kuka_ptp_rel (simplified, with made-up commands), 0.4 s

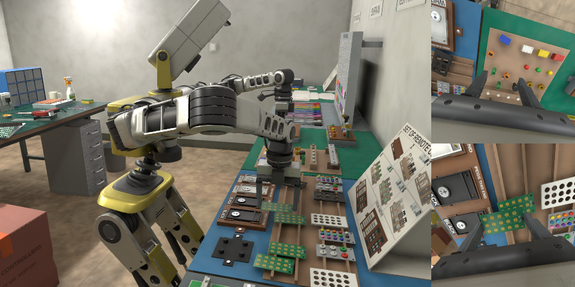R joints 110 25 -116 107 -77 69 -21, 403 -79 861, 0 0 -100, 100 9 0, 85. L joints 87 86 -73 117 96 -103 37, 341 386 944, 0 0 -100, -8 100 0, 63. Torso joints 330. Base. Camera 518 -908 1300, -32 90 -30, 94 33 -1

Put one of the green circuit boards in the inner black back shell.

R: PTP_REL {A1 0.15, A2 -7.58, A3 2.05, A4 7.78, A5 -2.10, A6 -2.39, A7 16.31}
R: GRIP(83.6)
